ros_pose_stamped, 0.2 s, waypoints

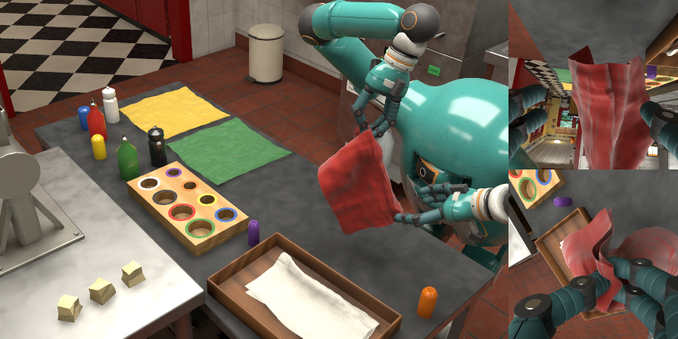R 429 -56 331, 33 -18 -93, -82 44 -37, 0, tips 0 6 141, 12 17 144, -12 15 146. L 396 79 193, 2 -85 -53, 100 5 -5, 80, tips 0 49 145, 12 -48 146, -12 -48 147. Base. Camera 1233 515 902, -55 -61 -57, -75 66 0
right_pose: {position: {x: 0.4288, y: -0.0556, z: 0.3307}, orientation: {x: -0.505, y: 0.842, z: -0.164, w: 0.097}}
right_gripper: {position: 0.0000}
right_thumb: {thumb_x: 0.0000, thumb_y: 0.0064, thumb_z: 0.1406}
right_index: {index_x: 0.0115, index_y: 0.0170, index_z: 0.1440}
right_middle: {middle_x: -0.0115, middle_y: 0.0151, middle_z: 0.1456}
left_pose: {position: {x: 0.3957, y: 0.0791, z: 0.1929}, orientation: {x: 0.594, y: 0.642, z: -0.348, w: 0.337}}
left_gripper: {position: 0.0801}
left_thumb: {thumb_x: 0.0000, thumb_y: 0.0493, thumb_z: 0.1453}
left_index: {index_x: 0.0115, index_y: -0.0480, index_z: 0.1463}
left_middle: {middle_x: -0.0115, middle_y: -0.0479, middle_z: 0.1466}
base: {forward: 0.0000, left: 0.0000, turn_left: 0.000}

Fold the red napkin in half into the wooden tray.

right_pose: {position: {x: 0.4287, y: -0.0556, z: 0.3307}, orientation: {x: -0.505, y: 0.842, z: -0.163, w: 0.098}}
right_thumb: {thumb_x: 0.0000, thumb_y: 0.0246, thumb_z: 0.1274}
right_index: {index_x: 0.0115, index_y: 0.0020, index_z: 0.1380}
right_middle: {middle_x: -0.0115, middle_y: -0.0065, middle_z: 0.1361}
left_pose: {position: {x: 0.3953, y: 0.0699, z: 0.1879}, orientation: {x: 0.597, y: 0.639, z: -0.355, w: 0.330}}
left_gripper: {position: 0.0865}
left_thumb: {thumb_x: 0.0000, thumb_y: 0.0528, thumb_z: 0.1452}
left_index: {index_x: 0.0115, index_y: -0.0516, index_z: 0.1463}
left_middle: {middle_x: -0.0115, middle_y: -0.0515, middle_z: 0.1465}
